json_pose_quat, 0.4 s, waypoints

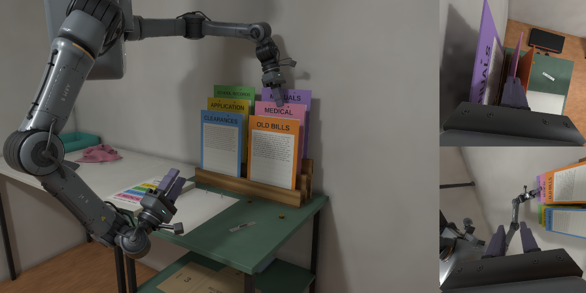R 217 -227 248, 58 53 62, 46 41 -79, 32. L 660 129 387, 20 -28 -94, -74 -67 4, 2. Base. Camera 143 -1180 595, 20 94 -26, 98 -21 -1
{"right": {"position": [0.217, -0.227, 0.248], "rotation": [0.821, -0.401, 0.177, -0.366], "gripper": 0.032}, "left": {"position": [0.660, 0.129, 0.387], "rotation": [0.089, 0.901, -0.397, 0.150], "gripper": 0.002}, "base": [0.000, 0.000, 0.000]}

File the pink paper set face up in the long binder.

{"right": {"position": [0.194, -0.162, 0.237], "rotation": [0.821, -0.401, 0.178, -0.365]}, "left": {"position": [0.657, 0.127, 0.453], "rotation": [0.086, 0.900, -0.398, 0.153], "gripper": 0.000}}
